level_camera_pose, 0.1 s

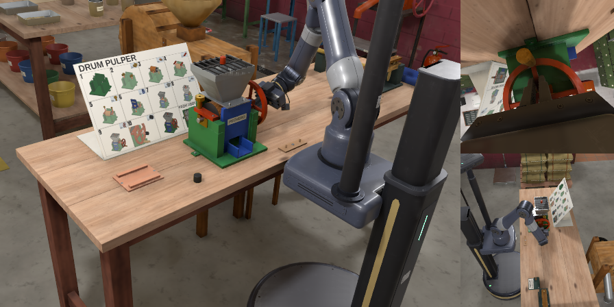R 109 685 1446, -70 41 -58, 66 6 -75, 10. Base. Camera 775, 3 51 86, 100 -6 0
R527671611430541442566506425010 B500500500

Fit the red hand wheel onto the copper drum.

R526671611430541442566506425000
